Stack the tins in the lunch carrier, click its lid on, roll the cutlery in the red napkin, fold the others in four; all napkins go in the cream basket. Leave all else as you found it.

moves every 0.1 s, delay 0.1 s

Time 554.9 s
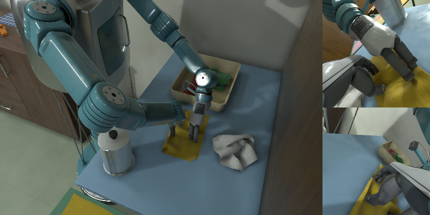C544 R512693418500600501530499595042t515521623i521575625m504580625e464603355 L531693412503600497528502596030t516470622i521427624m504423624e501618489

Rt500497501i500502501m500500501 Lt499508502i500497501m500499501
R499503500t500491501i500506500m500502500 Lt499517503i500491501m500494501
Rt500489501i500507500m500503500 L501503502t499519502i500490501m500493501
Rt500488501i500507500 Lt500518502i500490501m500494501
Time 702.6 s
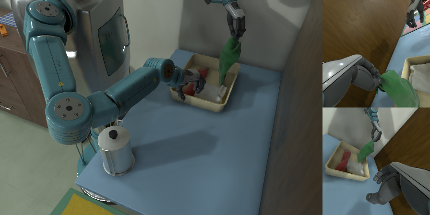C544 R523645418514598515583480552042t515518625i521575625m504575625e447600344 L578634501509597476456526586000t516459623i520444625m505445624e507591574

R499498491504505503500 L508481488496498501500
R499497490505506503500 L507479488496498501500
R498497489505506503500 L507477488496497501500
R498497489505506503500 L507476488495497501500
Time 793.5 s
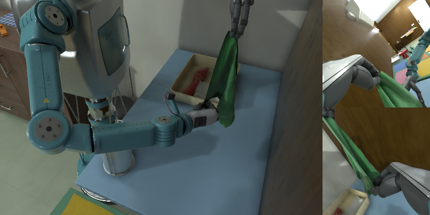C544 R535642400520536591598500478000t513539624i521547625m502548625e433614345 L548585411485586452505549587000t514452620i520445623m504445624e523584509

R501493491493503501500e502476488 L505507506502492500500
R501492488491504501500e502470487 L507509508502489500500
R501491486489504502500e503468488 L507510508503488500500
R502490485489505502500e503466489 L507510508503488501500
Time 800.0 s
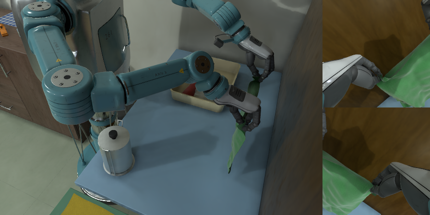C544 R555627364526597501588477458000t513540624i521547624m502548625e454582344 L578627415519597483413524542000t517451621i524445624m504448623e520590502

R498515502 L498515501501497501500
R495516503500500501500 L495516502501497501500
R494516503 L494516503500497501500
R493516503500500501500 L493516503500498501500
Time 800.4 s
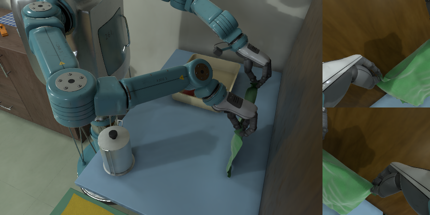C544 R554634365525597500588478458000t513540624i521547624m502548625e454585344 L577634416518597484410523538000t517451621i524445624m504448623e519594502

R493517503500500501500 L492517503501498501500
R492517504501500502500 L492517504501498501500
R490516504e497502499 L490516505501498501500e500506506
R488515505501501501500 L489515506501499502500
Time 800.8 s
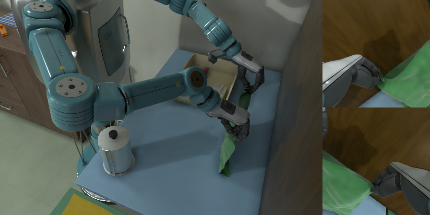C544 R550641367523597501589480458000t513540624i521547624m502548625e452587343 L573641418517598486409521536000t516451621i524445624m504448623e519597503

R486515506501502502500 L486515506
R484516507 L485515506501500502500
R485515507501501502500 L485515507501500502500
R484515507501501502500 L484515507501500502500
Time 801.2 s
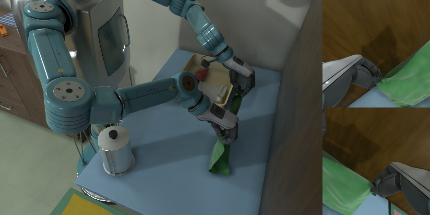C544 R544647369521598502588482456000t513540624i521547624m502548625e451589343 L568646420515598487409519536000t516451621i524445624m504448623e519600506

R484514507501501502500 L484515508501500502500
R484514507501501502500 L484514507501500503500
R484513507501502502500 L484514507
R484512508501502502500 L484512508501500502500e500505509
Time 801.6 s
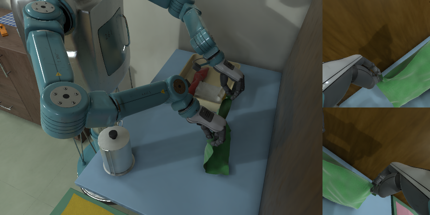C544 R537654373518598503587485454000t513540624i521547624m502548625e447592342 L560654424512599488408515536000t516451621i524445624m504448623e518605511

R483510508501502503500 L482510508501501503500e500504510
R481508509501502503500 L481507508501500503500e500504510
R480506509501502503500 L481506509501500503500
R480505509501502503500 L480505509502500503500
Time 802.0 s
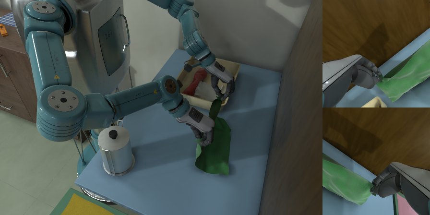C544 R530657376515599504587489451000t513540624i521547624m502548625e446593341 L553657427508599489408512537000t516451621i524445624m504448623e518607514

R480505509502502503500 L480505509501500503500
R480505509502502503500e495499498 L480505509501500503500
R481505509501502503500e496498498 L481505509502501503500
R481505509501502503500t505528487 L480505509502501503500
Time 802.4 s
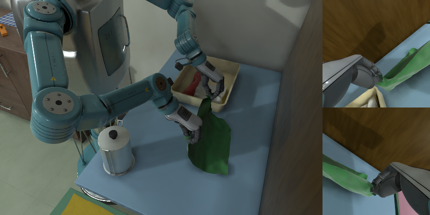C544 R521659380511599506585493449000t513540624i521547625m502548625e443594341 L544659431504599491407507537000t516451621i524445624m504448623e518609518

R480504509502502503500 L480504509501500503500
R480503509502502504500 L481503509501500503500
R481502508501502505500 L482502508501501503500
R483501508501502505500 L482502508502502504500e501500506
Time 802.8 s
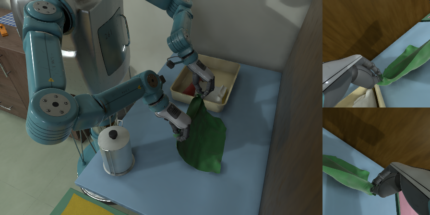C544 R512661384506600508584499446000t513540624i521547625m502548625e441594340 L535661435500600492407503538000t517451621i524445624m504448623e517611521

R483501508501503505500 L482501508502502504500e502499506
R482501508501503505500 L482501508502501503500e500500505
R484501508501502505500 L483501507501501503500
R486500507501501504500 L486500506501501503500
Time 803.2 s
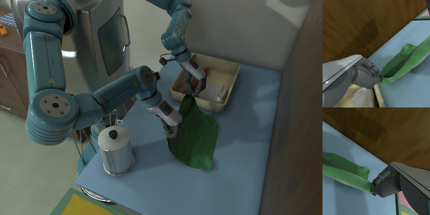C544 R504661388499600509582506442000t514540624i521546624m502548625e441595340 L527661439495600495408497540000t517451621i524445624m504448623e517612524

R490500505500501503500 L491500505501501502500
R494500502500501502500 L495500503
L497500501
hold
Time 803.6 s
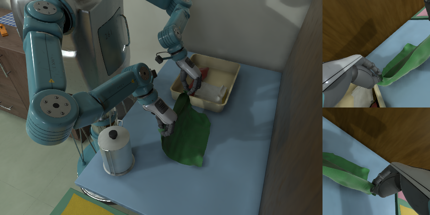C544 R500661389496599509581509442000t514540624i521546624m502548625e441595340 L524661440493600496409495541000t517451621i524445624m504448623e517612525

hold
hold
R500500501
L500500500
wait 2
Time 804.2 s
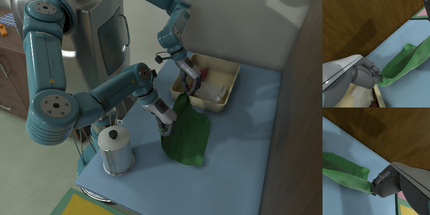C544 R500661389496599509581509442000t514540624i521546624m502548625e441595340 L524661440493600496409495541000t517451621i524445624m504448623e517612525

hold
R500499500
R499498501 L499500501
R498495502501500501500 L498499502
R498493502 L496498503
R497491503501500501500 L496497504500501501500
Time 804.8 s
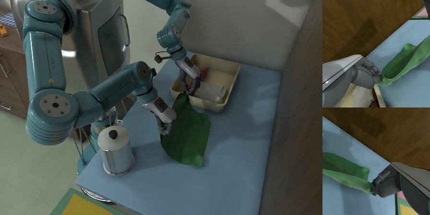C544 R500659390495599510581510442000t514540624i521546624m502548625e441595340 L523661441493600496409495541000t517451621i524445624m504448623e517612526

R496490504501500501500 L495496504
R497489504501500501500 L495496504501500501500
R497489504502500501500 L495497504501500501500
R497490504 L496497503
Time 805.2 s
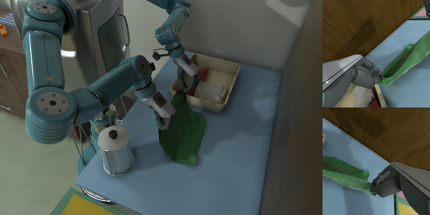C544 R498655391494599512580512442000t514540624i521546624m502548625e441593340 L521659442491600496409494541000t517451621i524445624m504448623e517612527

R497492503501500501500 L497497503
R498494502e502494499 L498498503
R499496501
L499500500
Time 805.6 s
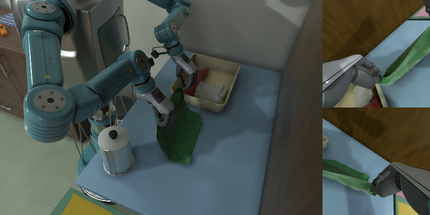C544 R497652393493599513580513442000t514540624i521546624m502548625e441592339 L520658444491600496409493542000t517451621i524445624m504448623e517612528

hold
hold
hold
hold
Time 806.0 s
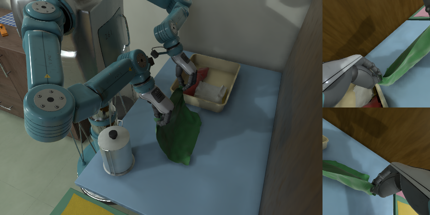C544 R497652393493599513580514442000t514540624i521546624m502548625e441591339 L519658444491600496409493542000t517451621i524445624m504448623e517612528

hold
R500502500 L500501501
R500504500 L500503501
R500507500500500499500 L499505501
R501511500 L498507501
R501514499499500499500 L497510501
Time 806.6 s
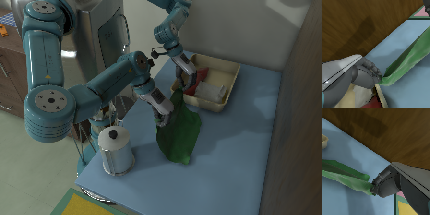C544 R497654393494599513580513442000t514540624i521546624m502548625e441593340 L519660444491600496409493542000t517451621i524445624m504448623e516613528

R501515499499499499500 L498511501500500501500
R503515498 L500510500
R505514498500499499500 L502510500e500500499
R507513497500498499500 L503510499501500501500
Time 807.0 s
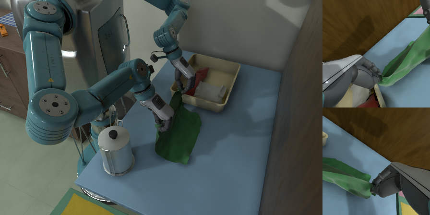C544 R498660392494599512581512443000t514540624i521546624m502548625e441595340 L518664444490599497409492542000t516451621i524445624m504448623e515614529

R509512496500497500500 L506509498501499501500
R510512495 L507508496500499501500
R510511495500498501500 L507508496500499501500
R510511495501497501500 L507509497501499502500
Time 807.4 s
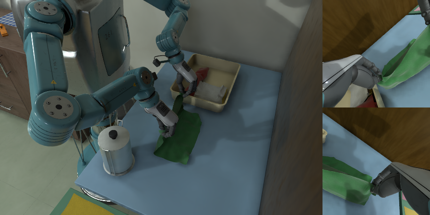C544 R502666390494599512583512445000t514540624i521546624m502548625e442597341 L521668443489599497409491541000t516451621i524445624m504448623e515615527

R511511495501496500500 L508509497
R511511495500497500500 L508509496
R511511495500497501500 L509509496501499501500
R511511496500497501500 L510510496
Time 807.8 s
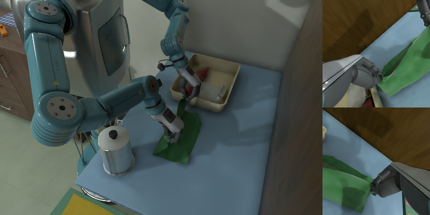C544 R506670388493599513585513449000t513540624i521546624m502548625e443598341 L524672442487599498409489540000t516451621i524445624m504448623e515616526

R511511495500497501500e507500503 L510510495501499501500
R510511495500497501500 L510510495501499501500
R511511495500496501500 L510510495501499501500
R511511496500496501500 L510510496501499501500
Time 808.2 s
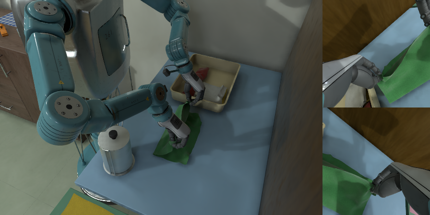C544 R511675386490599512587514453000t513540624i521546624m502548625e445598343 L528676440485599500409486538000t516451621i524445624m504448623e514616523

R511511496500497501500 L509510496501499501500
R510512496500497501500 L509510496501499501500
R509513496500497501500 L509511496501499501500
R508513496500496501500 L509512496
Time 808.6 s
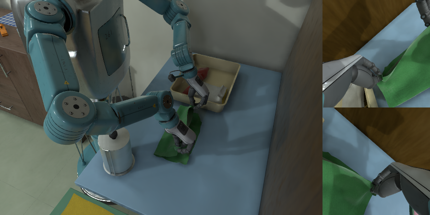C544 R515680385488599512589516457000t513540624i521546624m502548625e448600344 L532680438483599501408484537000t516451621i524445624m504448623e513617520

R508513496500496501500 L508513496501499500500
R507512497499497501500 L507512497501499500500
R506510497499498500500 L505510497
R504507499500498500500 L504507499
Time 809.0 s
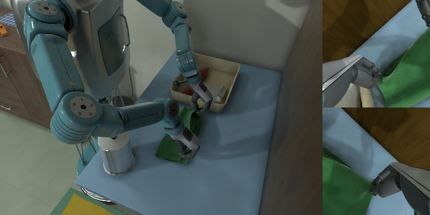C544 R519686383485598510591518462000t513540624i521546624m502548625e451602347 L536686436483598502408483535000t516451621i524445624m504448623e512619515

R502505499 L503504499500500500500
hold
hold
L500500500
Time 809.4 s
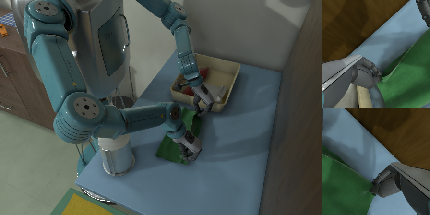C544 R520688382485598510591518463000t513540624i521546624m502548625e451603347 L537688436482598502408483535000t516451621i524445624m504448623e511619515

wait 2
R501501500499500499500 L500501499
R501502500499500498500 L501502499500499498500
R500503500498500497500 L501503499499499496500
R500504499498500495500 L501504499498500495500
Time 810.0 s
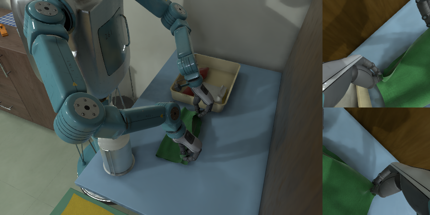C544 R520688382487599509592516463000t513540624i521546624m502548625e451603347 L537688436483599502408484535000t516451621i524445624m504448623e511619514

R500504499498500495500 L501505500498500495500e500501501
R500504499498500495500 L502505499499499495500
R500504499498500496500 L502504499499499496500
R500503500498500497500 L501503499499500497500
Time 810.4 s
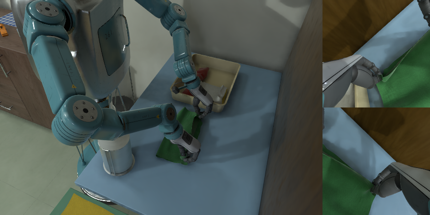C544 R520690382494600506592508463000t513540624i521546624m502548625e449606347 L538690435492600500406492534000t516451621i524445624m504448623e510620514

R500501500499500498500
hold
hold
hold
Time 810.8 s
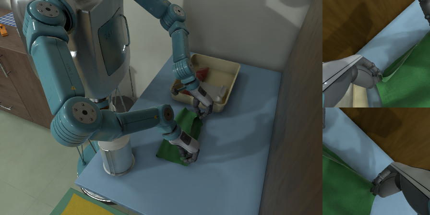C544 R520691382497600505593505462000t513540624i521546624m502548625e449607347 L538691435493600499406494535000t516451621i524445624m504448623e510621515

hold
R502500499499500499500t505525488i497485492m503492495e503498500 L501500500499500499500t501486493i496514494m501504499
R504500499499500498500t503516494i499494497m502497497 L503500499499500498500t500497498i496507497m501500500
R504500499499500497500t502500499i500508501m501508500 L504500498499500497500t499512503i497497500m500492502
R503500498499500497500t501499500i500508501m500505500 L504500498499500497500t499514504i498497501m500494502
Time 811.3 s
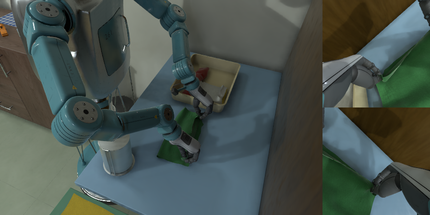C544 R522691381499600504593503462000t513540624i522547624m504550625e450606348 L539691435495600498406496535000t516451620i523445625m504447623e510621515

R503500498499500497500t503493500i499514500m500511500 L503500498499500497500t499521504i499491501m500488502
R504500498499500498500t503486501i498518500m500513500 L504500498499500497500t500517502i499490501m500490501
R502500499499500499500t501488500i499514500m500511500 Lt500509500i500493500m500493500
Rt500493500i500506500m500506500 Lm500498500
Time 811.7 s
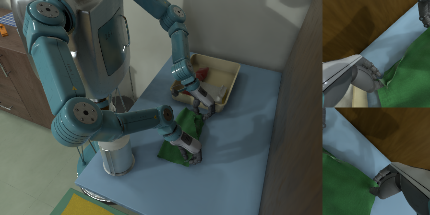C544 R523690381502600502593499462017t516532624i521564625m504563625e449607348 L541691434500600497406501535022t515472625i521435626m504435626e510622514

R500500500i501500500 Lt500499500
hold
hold
hold
